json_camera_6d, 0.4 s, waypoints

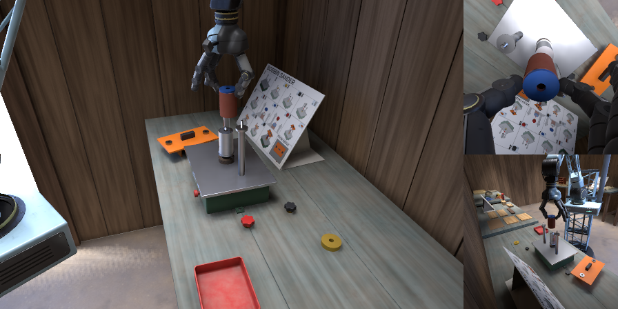R -10 -189 939, 2 85 52, -83 -28 48, 46, tips 0 -36 175, 30 98 175, 0 34 178, -30 96 176. Camera 663, -1 -86 -52
{"arm": {"position": [-0.010, -0.189, 0.939], "rotation": [-0.556, 0.439, -0.706, -0.831, -0.278, 0.482], "gripper": 0.046, "thumb": [0.000, -0.036, 0.175], "index": [0.030, 0.098, 0.175], "middle": [0.000, 0.034, 0.178], "ring": [-0.030, 0.096, 0.176]}}

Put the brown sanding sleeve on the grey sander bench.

{"arm": {"position": [0.044, -0.179, 0.932], "rotation": [-0.652, 0.402, -0.643, -0.758, -0.328, 0.564], "gripper": 0.031, "thumb": [0.000, -0.025, 0.172], "index": [0.030, 0.098, 0.176], "middle": [0.000, 0.016, 0.173], "ring": [-0.030, 0.095, 0.176]}}
